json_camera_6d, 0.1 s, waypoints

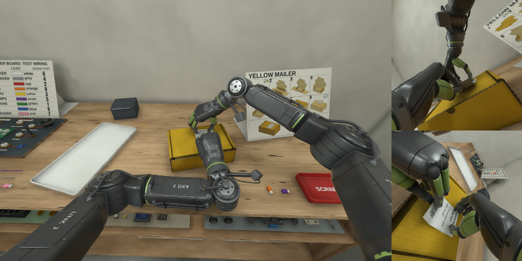R 29 -2 622, -5 60 80, -99 4 -10, 39, tips 15 20 124, 21 73 125, 4 74 125, -13 74 122, -27 76 109. L 43 38 560, -17 -6 98, 12 99 8, 0, tips 16 -41 124, 17 -52 125, 6 -45 63, -10 -43 56, -22 -42 51. Base. Head -2 39. Camera 482, 0 -78 -63
{"right": {"position": [0.029, -0.002, 0.622], "rotation": [0.094, 0.797, -0.597, -0.994, 0.044, -0.097], "gripper": 0.039, "thumb": [0.015, 0.020, 0.124], "index": [0.021, 0.073, 0.125], "middle": [0.004, 0.074, 0.125], "ring": [-0.013, 0.074, 0.122], "little": [-0.027, 0.076, 0.109]}, "left": {"position": [0.043, 0.038, 0.560], "rotation": [0.979, -0.129, 0.156, 0.117, 0.990, 0.083], "gripper": 0.000, "thumb": [0.016, -0.041, 0.124], "index": [0.017, -0.052, 0.125], "middle": [0.006, -0.045, 0.063], "ring": [-0.010, -0.043, 0.056], "little": [-0.022, -0.042, 0.051]}, "base": [0.000, 0.000, 0.000], "head": [-0.037, 0.679]}

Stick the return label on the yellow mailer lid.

{"right": {"position": [0.030, 0.005, 0.628], "rotation": [0.087, 0.796, -0.599, -0.995, 0.043, -0.087], "gripper": 0.039, "thumb": [0.015, 0.021, 0.124], "index": [0.022, 0.074, 0.125], "middle": [0.004, 0.074, 0.125], "ring": [-0.013, 0.074, 0.122], "little": [-0.027, 0.077, 0.109]}, "left": {"position": [0.043, 0.037, 0.560], "rotation": [0.979, -0.129, 0.157, 0.118, 0.990, 0.075], "gripper": 0.000, "thumb": [0.018, -0.048, 0.122], "index": [0.018, -0.044, 0.123], "middle": [0.006, -0.044, 0.063], "ring": [-0.010, -0.043, 0.056], "little": [-0.021, -0.041, 0.052]}, "base": [0.000, 0.000, 0.000], "head": [-0.019, 0.679]}
